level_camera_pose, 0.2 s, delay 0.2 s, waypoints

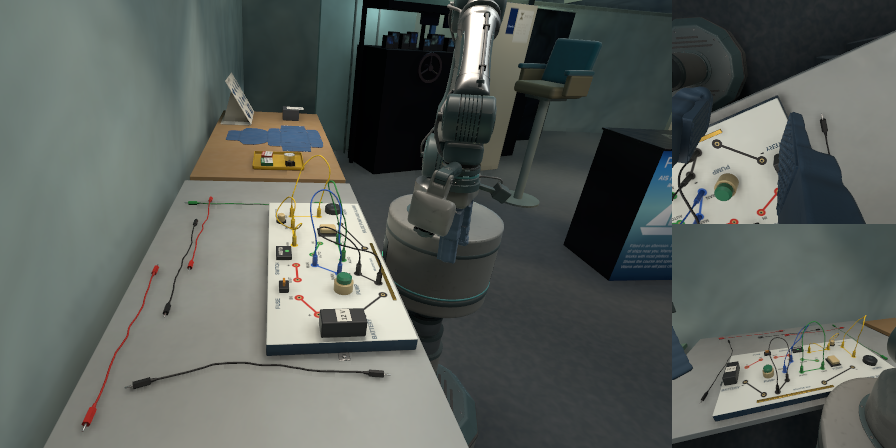R 235 376 676, 5 100 -1, -54 2 -84, 55. Base. Camera 629, 3 44 90, 100 -7 0
R559594419505600499446502416055 B500500500

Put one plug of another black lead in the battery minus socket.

R552602414523597495457506410030 B499500500
